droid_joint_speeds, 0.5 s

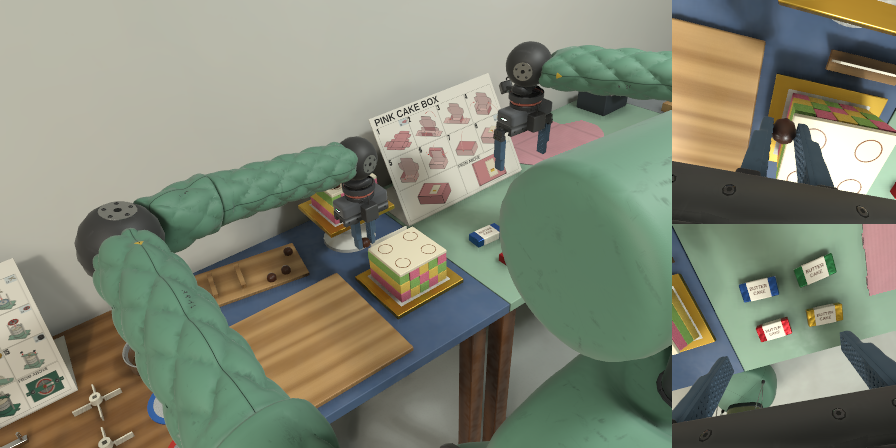R joints 100 61 -97 98 -85 91 -149, 794 -425 1023, 0 0 -100, 11 -99 0, 110. L joints 97 20 -105 88 96 -78 78, 825 -47 912, 0 0 -100, 18 -98 0, 23. Torso joints 629. Camera -81 269 1642, 79 -22 -58, -35 -93 -12

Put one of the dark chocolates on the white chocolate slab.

[-0.01, 0.00, 0.00, 0.00, -0.01, -0.01, 0.00, 0.00, -0.02, -0.28, 0.02, -0.01, -0.01, 0.01, 0.27, 0.80, 0.009]
